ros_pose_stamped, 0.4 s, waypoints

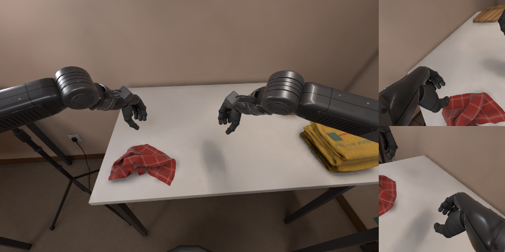R 483 -119 964, -4 16 -99, 97 26 0, 30, tips 15 24 125, 21 69 125, 4 69 125, -12 70 121, -28 72 110. L 502 172 963, -5 -17 -98, -97 26 0, 29, tips 15 -25 124, 21 -69 125, 4 -69 126, -12 -70 122, -28 -72 109. Base. Head 0 42. Camera 111 2 1349, 69 0 -72, 0 -100 0
right_pose: {position: {x: 0.4832, y: -0.1193, z: 0.9637}, orientation: {x: -0.606, y: -0.791, z: -0.052, w: 0.068}}
right_gripper: {position: 0.0299}
right_thumb: {thumb_x: 0.0152, thumb_y: 0.0242, thumb_z: 0.1247}
right_index: {index_x: 0.0212, index_y: 0.0691, index_z: 0.1254}
right_middle: {middle_x: 0.0040, middle_y: 0.0692, middle_z: 0.1255}
right_ring: {ring_x: -0.0125, ring_y: 0.0702, ring_z: 0.1212}
right_little: {little_x: -0.0275, little_y: 0.0723, little_z: 0.1096}
left_pose: {position: {x: 0.5024, y: 0.1721, z: 0.9626}, orientation: {x: 0.607, y: -0.789, z: 0.053, w: 0.071}}
left_gripper: {position: 0.0291}
left_thumb: {thumb_x: 0.0153, thumb_y: -0.0250, thumb_z: 0.1240}
left_index: {index_x: 0.0208, index_y: -0.0691, index_z: 0.1253}
left_middle: {middle_x: 0.0039, middle_y: -0.0691, middle_z: 0.1255}
left_ring: {ring_x: -0.0123, ring_y: -0.0702, ring_z: 0.1215}
left_little: {little_x: -0.0275, little_y: -0.0720, little_z: 0.1094}
base: {forward: 0.0000, left: 0.0000, turn_left: 0.000}
head: {pan: 0.000, tilt: 0.732}

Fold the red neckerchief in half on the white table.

right_pose: {position: {x: 0.4827, y: -0.1194, z: 0.9638}, orientation: {x: -0.606, y: -0.791, z: -0.052, w: 0.068}}
right_thumb: {thumb_x: 0.0154, thumb_y: 0.0242, thumb_z: 0.1249}
right_index: {index_x: 0.0211, index_y: 0.0694, index_z: 0.1258}
right_middle: {middle_x: 0.0040, middle_y: 0.0691, middle_z: 0.1255}
right_ring: {ring_x: -0.0125, ring_y: 0.0702, ring_z: 0.1213}
right_little: {little_x: -0.0275, little_y: 0.0720, little_z: 0.1096}
left_pose: {position: {x: 0.5018, y: 0.1718, z: 0.9627}, orientation: {x: 0.607, y: -0.790, z: 0.053, w: 0.071}}
left_gripper: {position: 0.0295}
left_thumb: {thumb_x: 0.0153, thumb_y: -0.0246, thumb_z: 0.1239}
left_index: {index_x: 0.0208, index_y: -0.0695, index_z: 0.1252}
left_middle: {middle_x: 0.0039, middle_y: -0.0693, middle_z: 0.1257}
left_ring: {ring_x: -0.0123, ring_y: -0.0705, ring_z: 0.1216}
left_little: {little_x: -0.0274, little_y: -0.0721, little_z: 0.1094}
base: {forward: -0.0423, left: 0.0763, turn_left: 0.058}
head: {pan: -0.003, tilt: 0.731}
